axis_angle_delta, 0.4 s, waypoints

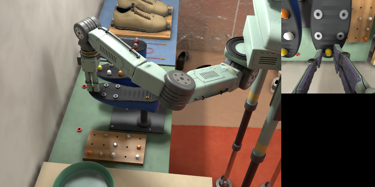R 757 72 958, 0 0 -100, -2 100 0, 27. Base. Camera 467 1027 1869, 9 -71 -70, -99 -12 0

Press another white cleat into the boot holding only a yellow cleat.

position: 0.0 0.1 1.2; gripper: 3.0
base: 0.0 0.0 0.0
